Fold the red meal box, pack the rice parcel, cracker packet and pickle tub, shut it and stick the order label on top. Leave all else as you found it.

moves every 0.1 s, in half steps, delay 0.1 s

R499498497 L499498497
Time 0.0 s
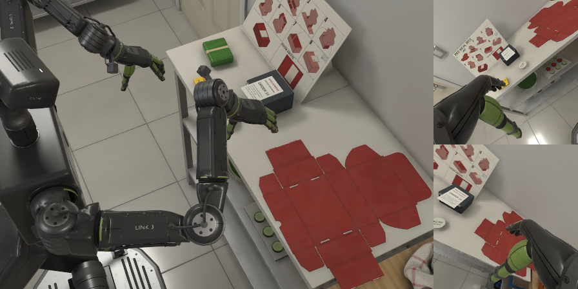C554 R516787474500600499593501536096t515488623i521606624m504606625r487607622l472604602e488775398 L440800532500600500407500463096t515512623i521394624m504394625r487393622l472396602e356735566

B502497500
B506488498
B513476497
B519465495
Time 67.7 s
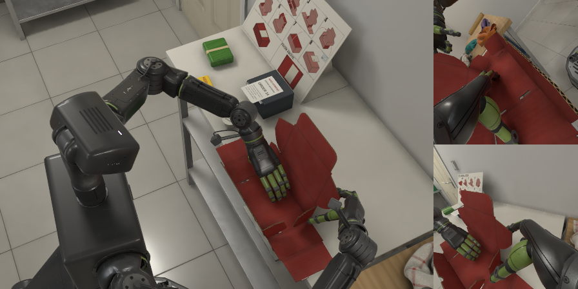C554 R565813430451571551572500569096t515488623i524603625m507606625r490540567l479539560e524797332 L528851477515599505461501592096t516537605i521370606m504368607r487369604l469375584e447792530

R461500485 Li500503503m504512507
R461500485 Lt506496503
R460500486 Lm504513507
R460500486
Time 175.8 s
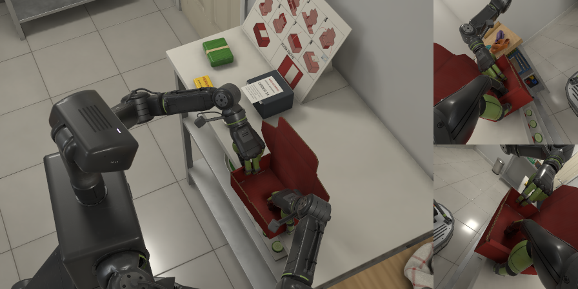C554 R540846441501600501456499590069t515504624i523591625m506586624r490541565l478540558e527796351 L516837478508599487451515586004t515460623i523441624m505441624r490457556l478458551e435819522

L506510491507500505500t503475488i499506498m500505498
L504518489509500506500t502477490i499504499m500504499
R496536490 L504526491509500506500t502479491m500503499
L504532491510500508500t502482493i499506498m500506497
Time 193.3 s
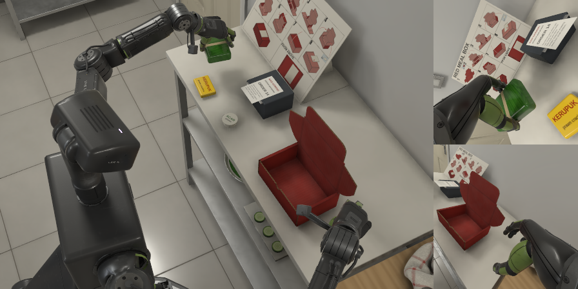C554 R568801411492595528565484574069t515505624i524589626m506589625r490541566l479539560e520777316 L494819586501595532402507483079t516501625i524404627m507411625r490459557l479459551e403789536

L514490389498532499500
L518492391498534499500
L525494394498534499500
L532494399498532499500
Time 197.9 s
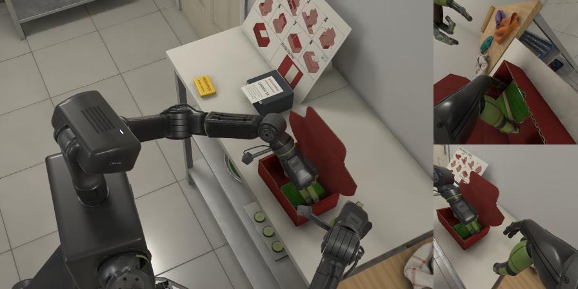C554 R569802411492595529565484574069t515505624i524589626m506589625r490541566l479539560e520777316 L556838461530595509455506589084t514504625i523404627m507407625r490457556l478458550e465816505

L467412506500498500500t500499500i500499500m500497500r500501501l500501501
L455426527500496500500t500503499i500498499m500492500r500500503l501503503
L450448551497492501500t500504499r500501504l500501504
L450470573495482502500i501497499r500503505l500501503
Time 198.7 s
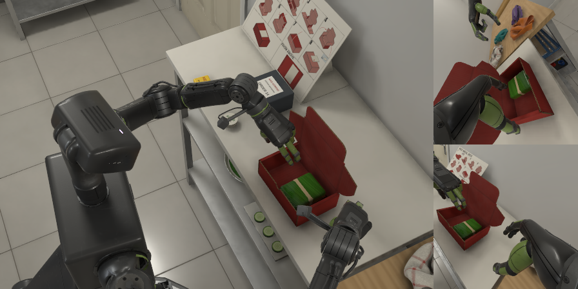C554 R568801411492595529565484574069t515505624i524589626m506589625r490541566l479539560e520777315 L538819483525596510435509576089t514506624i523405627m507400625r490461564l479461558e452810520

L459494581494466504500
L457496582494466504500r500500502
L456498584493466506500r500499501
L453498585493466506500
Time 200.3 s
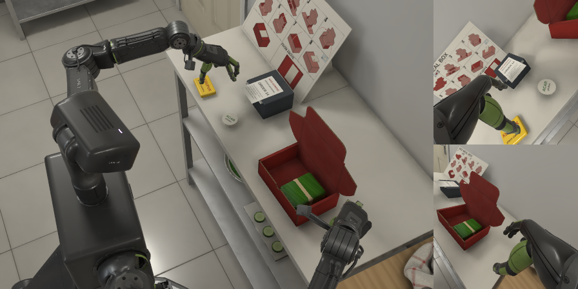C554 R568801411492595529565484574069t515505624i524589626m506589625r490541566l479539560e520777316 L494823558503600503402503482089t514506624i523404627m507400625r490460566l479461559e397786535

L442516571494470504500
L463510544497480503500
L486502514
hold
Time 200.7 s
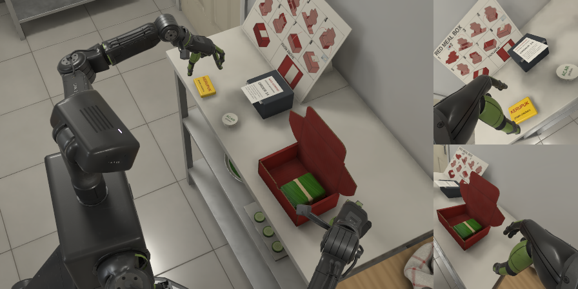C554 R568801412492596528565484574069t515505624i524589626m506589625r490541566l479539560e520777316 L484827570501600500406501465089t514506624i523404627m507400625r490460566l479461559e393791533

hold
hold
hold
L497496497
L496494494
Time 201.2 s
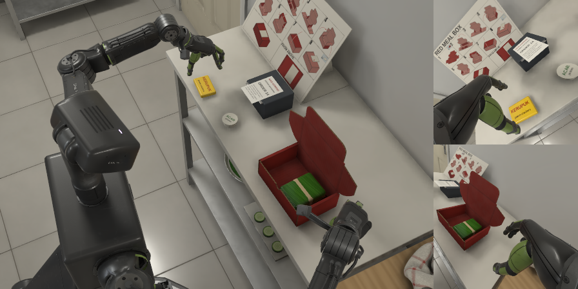C554 R568801411492595528565484574069t515505624i524589626m506589625r490541566l479539560e520777316 L484827570500600500406500465089t514506624i523404627m507400625r490460566l479461559e393791533

hold
hold
hold
L496528500t501495500i501501498m500505500
L493558502i501502498
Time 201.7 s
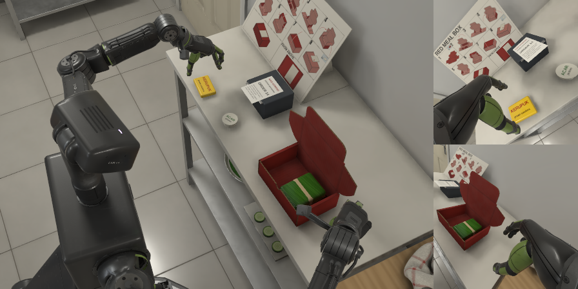C554 R568801411492595528565484574069t515505624i524589626m506589625r490541566l479539560e520777316 L484826570500600500406500465089t514506624i523404627m507400625r490460566l479461559e393791533

L493566502499500502500t500495500i500503498m500505500
L496554500m500503500
L499546497t500495500m500503500
L500540496t500499500m500501500
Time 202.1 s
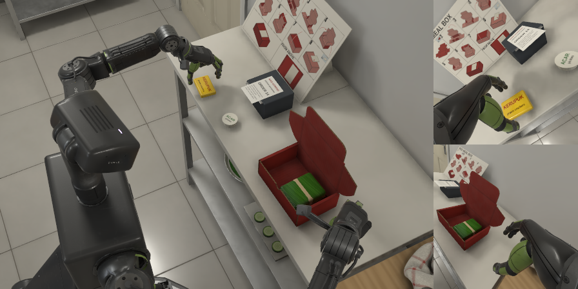C554 R568801412492596528565484574069t515505624i524589626m506589625r490541566l479539560e520777316 L483839570499600500406499465080t515500624i524407625m506405625r490460566l479461559e392797532

L497522497
hold
L499498497t500501500
hold
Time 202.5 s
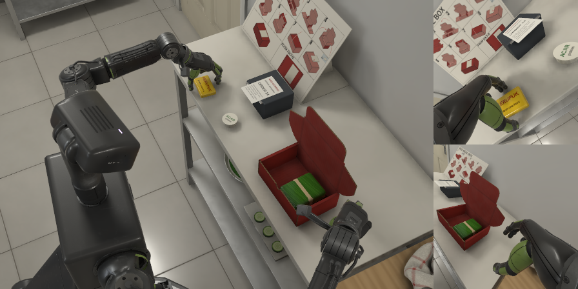C554 R568801411492595528565484574069t515505624i524589626m506589625r490541566l479539560e520777316 L483845570499600500406499465078t515499624i523407625m506407625r490460566l479461559e392799531

hold
Lt500495500i500506500m500505500
hold
Li500506500m500505500
Lt500496500i500506500m500505500
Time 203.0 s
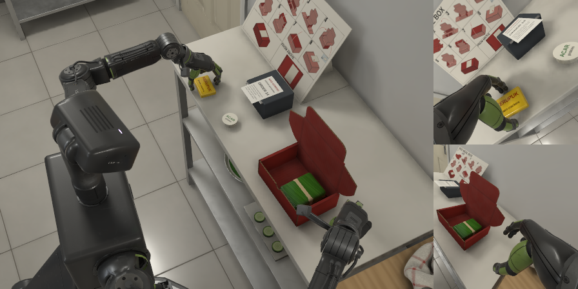C554 R568801411492595528565484574069t515505624i524589626m506589625r490541566l479539560e520777316 L483845570499600500406499465069t515495624i523412625m506411625r490460566l479461559e392799531

Lt500496500i500506500m500505500
Lt500496500i500506500m500505500
Lt500496500i500505500m500505500
Lt500496500i500505500m500505500
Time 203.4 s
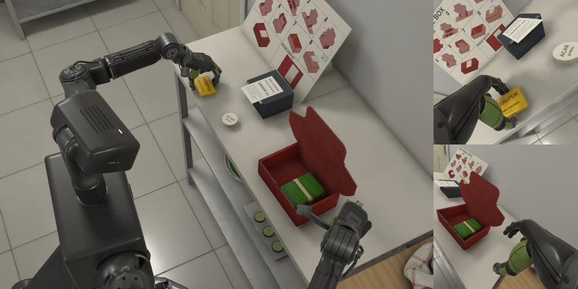C554 R568801411492595528565484574069t515505624i524589626m506589625r490541566l479539560e520777316 L483845570499600500406499465059t515491624i523419625m506417625r490460566l479461559e392799531

Lt500496500i500505500m500505500
Lt500496500i500505500m500505500
Lt500501500i500499500m500505500
Lt500498500i500501500m500501500
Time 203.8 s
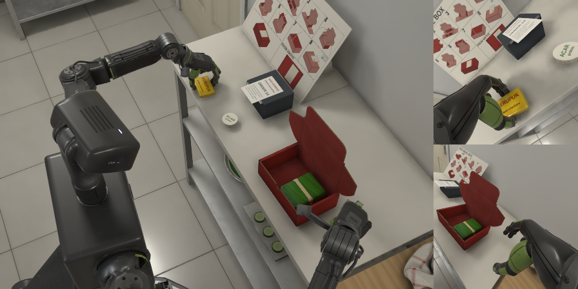C554 R568801411492595528565484574069t515505624i524589626m506589625r490541566l479539560e520777316 L483845570499600500406499465052t515490624i524423625m506422626r490460566l479461559e392799531

Lt500493500i500502500m500502499r500500499l500500499
Lt501487499i500505500m500503499r500500497l500500497
Lt501487499i500505500m500505499
Lt501487499i499507499m500507499r500500497
L499492497i499508499r500500497l501499498e499492502
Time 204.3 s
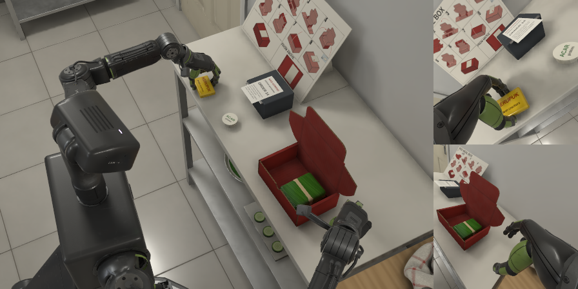C554 R568801411492595528565484574069t515505624i524589626m506589625r490541566l479539560e520777316 L483845570499600500406499465051t515488624i524422626m506422625r490460563l479461557e392799531

L499470497l501499498e498480506
L499442497i500507499r500500497l501499498
L499416497l500500498
L502402494500502500500r499500497l500500498
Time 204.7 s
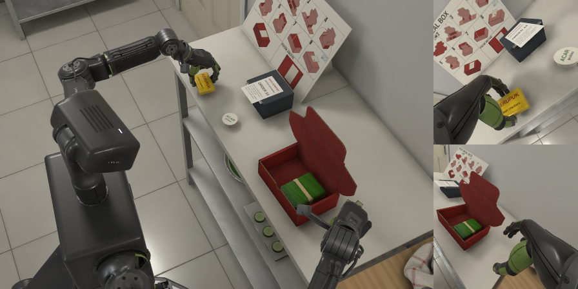C554 R568801412492595528565484574069t515505624i524589626m506589625r490541566l479539560e520777316 L483839570499600500406500465051t515488625i524423625m507423626r491460560l479460555e392796532

L517418474500512500500
L532446452500522500500r500499498l500499498
L533472451500524500500
L526486456500522500500
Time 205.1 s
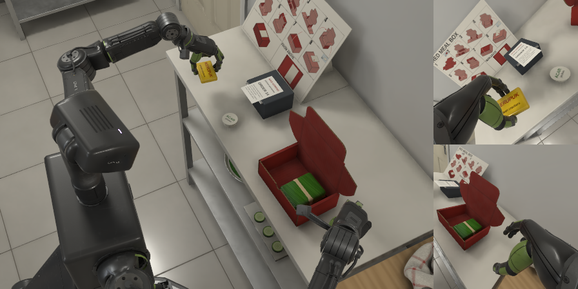C554 R568801411492595528565484574069t515505624i524589626m506589625r490541566l479539560e520777316 L487823565500600500404500473051t515488625i524423625m507423626r490460558l479459552e394787534

L522494461498518499500r499499499l500499499e512466507
L521496463498516499500e516502504
L531494450501524498500
L544494432500532500500r500498499
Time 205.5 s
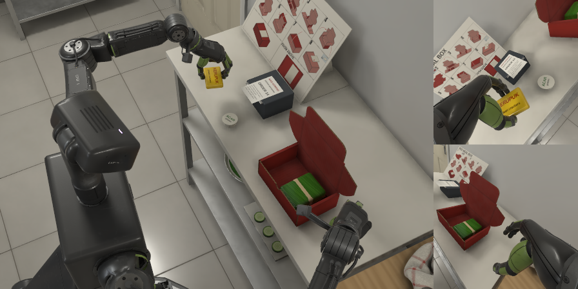C554 R568801411492596528565484574069t515505624i524589626m506589625r490541566l479539560e520777316 L493821557499600500401499488051t515488625i524423625m507423626r490458556l478458551e396781536

L554494423500536500500
L556494419500538500500
L554494418500538500500
L553494416498536499500
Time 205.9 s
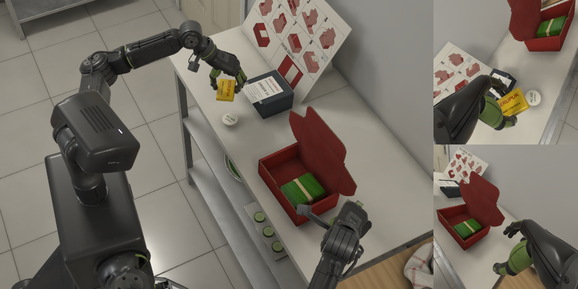C554 R569801412492596528565484574069t515505624i524589626m506589625r490541566l479539560e520777316 L504821541499600500401499515051t515488625i524423625m507423626r490457555l478458551e410795536

L554496414498536499500
L554496414500538500500
L556496413500538500500
L556498408499536497500
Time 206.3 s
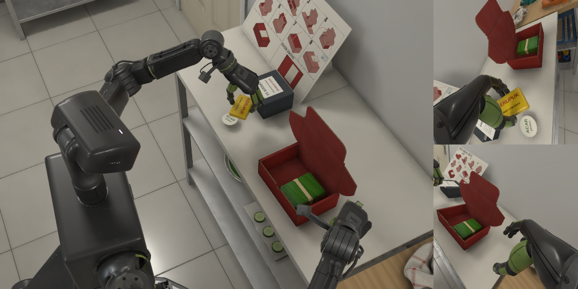C554 R568801411492596528565484574069t515505624i524589626m506589625r490541566l479539560e520777316 L516820523499600500409499542051t515488625i524423625m507423626r490457555l478458551e427802533

L555498406499534497500
L553498405500534500500
L553498405500534500500
L553498405500534500500
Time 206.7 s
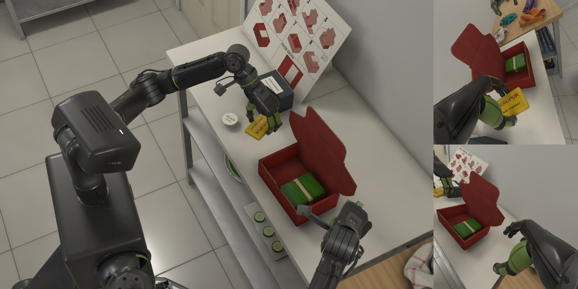C554 R569801411492595528565484574069t515505624i524589626m506589625r490541566l479539560e520777316 L529820502500600500424500565051t515488625i524423625m507423626r490457555l478458551e445805526

L552500407500532500500
L550500406499530497500
L550500406499526497500
L552502407500522500500
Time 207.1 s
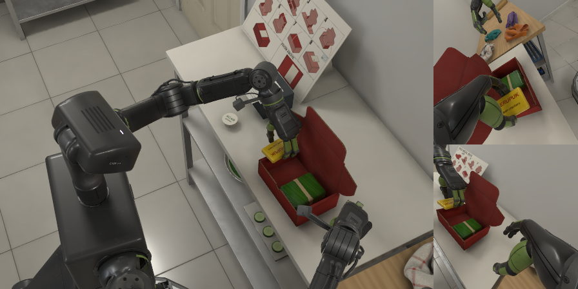C554 R569801411492595529565484574069t515505624i524589626m506589625r490541566l479539560e520777316 L540820482500600500443500582051t515488625i524423625m507423626r490457555l478458551e463805515

L550512417500514500500
L548524433501506498500
L538542459
L525558480
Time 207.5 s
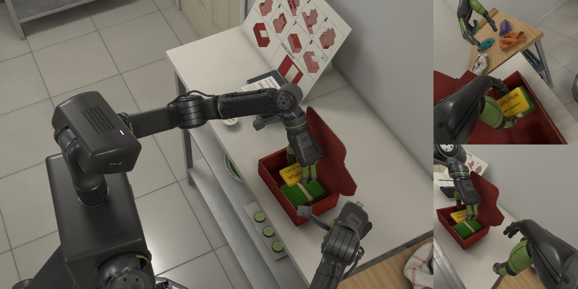C554 R569802411492595529565484574069t515505624i524589626m506589625r490541566l479539560e520777315 L551823465499600500452499588051t515488625i524423625m507423626r490457555l478458551e476803503

L510558496
L500542500
L497522501
L497506501
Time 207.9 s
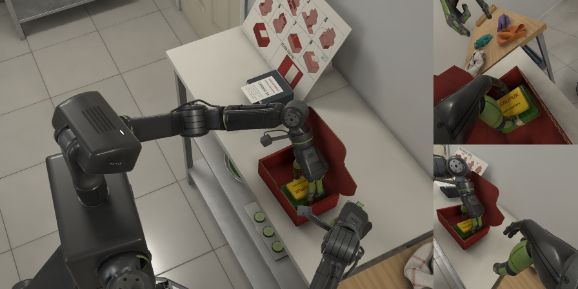C554 R569801411492595529565484574069t515505624i524589626m506589625r490541566l479539560e520777315 L556835461499600500452499588051t515488625i524423625m507423626r490457555l478458551e477807499

hold
hold
Lt501489499i499505499m500505499
Lt500495500i500502500m500502500
Lt500501500i500499500m500499500
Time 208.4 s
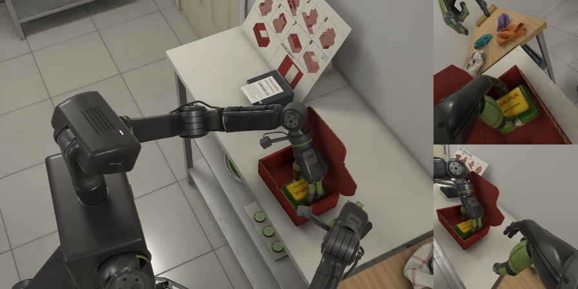C554 R569801411492595529565484574069t515505624i524589626m506589625r490541566l479539560e520777315 L556836460500600500452500588051t515489625i524423625m507423626r490457555l478458551e476807498

Lt500503500i500497500m500497500
Lt500505500i500495500m500495500
Lt500512500i500486500m500486500r500502504l501502502
Lt500507500i500488500m500488500l500501503
Lm500492500r500502507l501502506
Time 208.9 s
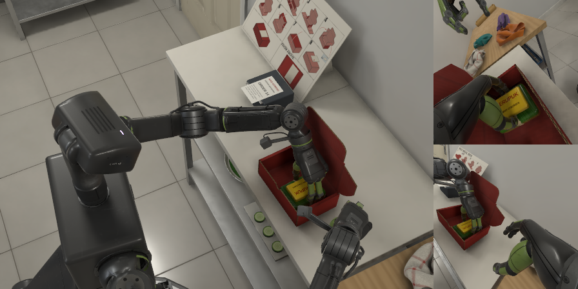C554 R569802411491595529565484574069t515505624i524589626m506589625r490541566l479539560e520777316 L556836461500600500452500588064t515495625i524416626m507416626r490457556l478458551e476807498

Lt500499500r500500504l500501504
L497496501r500500503
L497494501r500500502l500500502
L491468501r500500502
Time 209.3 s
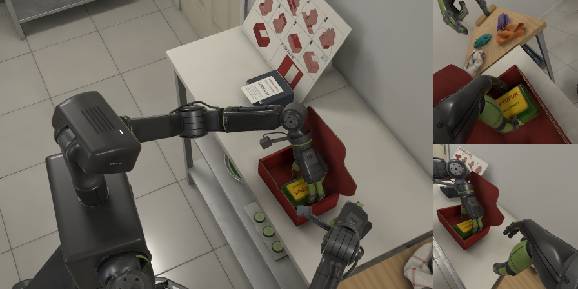C554 R569801411492595529565484574069t515505624i524589626m506589625r490541566l479539560e520777315 L556836461500600500452500588075t515498625i524408625m507408626r490459562l478460556e476807499

L482434502r500500502l500500502
L464422514r500500502
L449432531
L444456560500492500500r500501501e459492555
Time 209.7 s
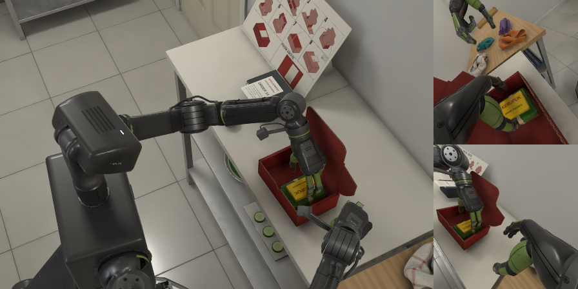C554 R569801411492595529565484574069t515505624i524589626m506589625r490541566l479539560e520777315 L552825462500600500452500588075t515498625i524408625m507408626r490459565l478460559e476804502

L446478582500486500500l501501501
L449490592500480500500
L452494593502476501500
L452494593502474501500
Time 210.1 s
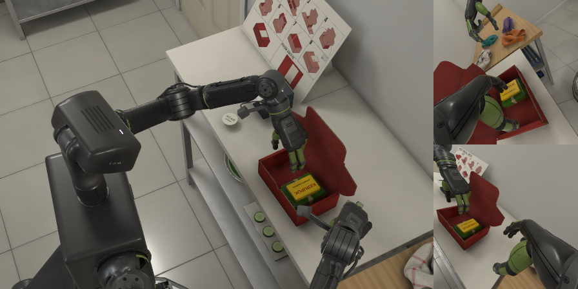C554 R569801411492595529565483574069t515505624i524589626m506589625r490541566l479539560e520777315 L542819475501600501446500584075t515498625i524408625m507408626r490460566l479461559e464804514

L451494590502472501500
L451494590503470499500
L451496590503468499500
L452498584503466499500
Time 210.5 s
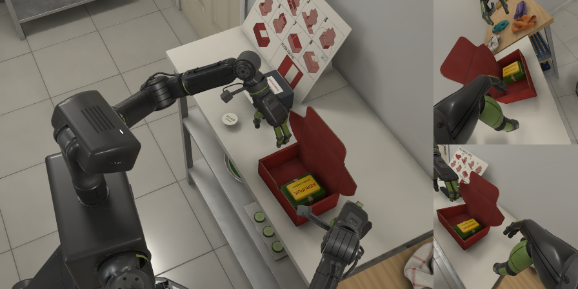C554 R569801411492595529565484574069t515505624i524589626m506589625r490541566l479539560e520777315 L531818498501600503428499569075t515498625i524408625m507408626r490460566l479461560e449804524

L455500577503466499500
L456504567503466499500
L456506558503466499500
L456508551503466499500
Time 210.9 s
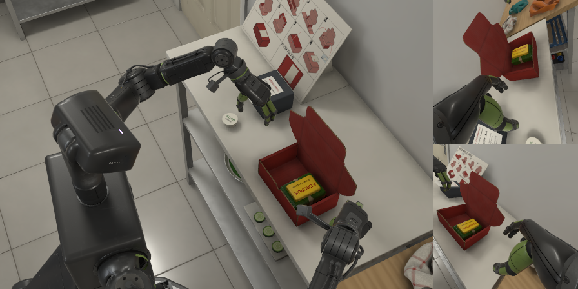C554 R568801411492595529565484574069t515505624i524589626m506589625r490541566l479539560e520777315 L521819515501600504412499548075t515498625i524408625m507408626r490460566l479461560e433803531

L456512545503464499500
L459514539504464500500
L461516534505466498500
L463516528503466497500
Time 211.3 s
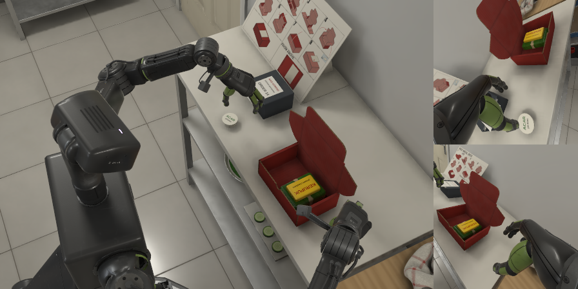C554 R568801411492595529565484574069t515505624i524589626m506589625r490541566l479539560e520777316 L512822526500600507403499522075t515498625i524408625m507408626r490460566l479461560e419801534

L466516521503466499500
L476510512503478499500
L490502503500492500500
hold
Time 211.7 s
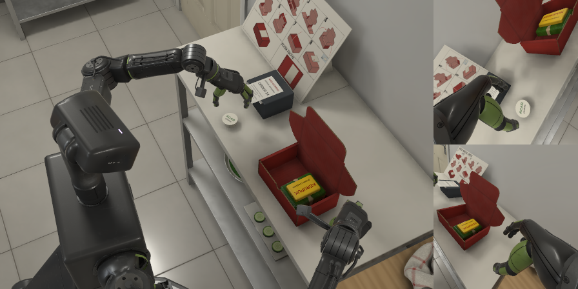C554 R568801411492595529565484574069t515505624i524589626m506589625r490541566l479539560e520777316 L505825531500600509400500500075t515498625i524408625m507408626r490460566l479461560e408796535

L501498498500500500500
hold
L497500497
L497524497
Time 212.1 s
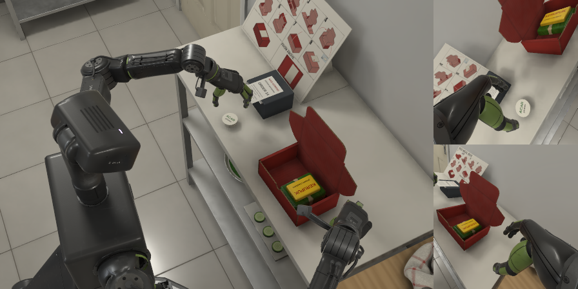C554 R569802411492595528565484574069t515505624i524589626m506589625r490541566l479539560e520777316 L505826531500600508400500499075t515498625i524408625m507408626r490460566l479461560e408796535

L496554499
L496564499
L496556499501500498500
L499548497
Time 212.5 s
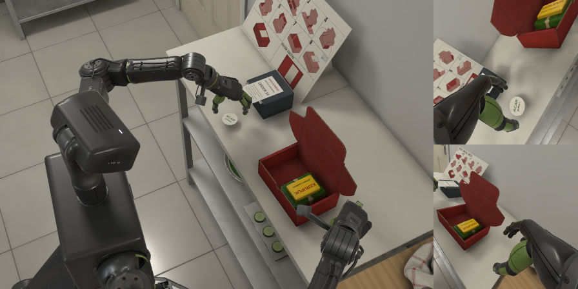C554 R568801411492595529565484574069t515505624i524589626m506589625r490541566l479539560e520777316 L505835531499600508400500499075t515498625i524408625m507408626r490460566l479461560e406799534

L499542497
L499526497
hold
hold
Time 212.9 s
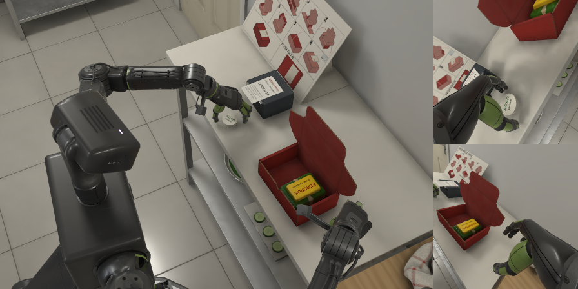C554 R568801411492595529565484574069t515505624i524589626m506589625r490541566l479539560e520777316 L505844531500600509400500498075t515498625i524408625m507408626r490460566l479461560e405801533

L498498499
Lt500498500i500504500m499503500
Lt500497500i500505500m499505500
Lt500497500i500505500
Lt500497500i500505500m500505500
Lt500497500i500505500m500505500
